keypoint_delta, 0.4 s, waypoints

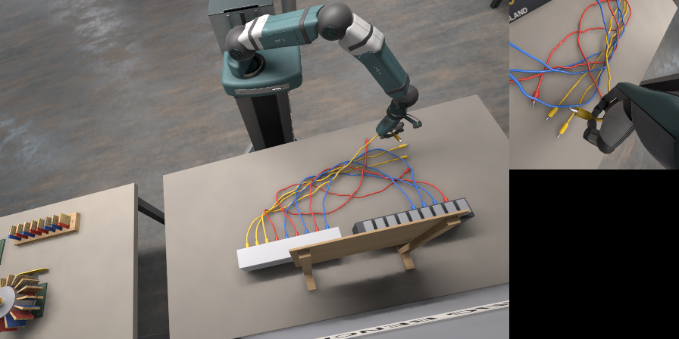R 368 1069 626, 53 84 10, -84 54 -8, 0, tips 18 35 107, 19 51 108, 6 45 63. Base. Camera 2004, -17 89 43, 98 18 0

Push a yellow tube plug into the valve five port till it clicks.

R498500496501500501501500501t502514493i503488492m500500501 B504500503
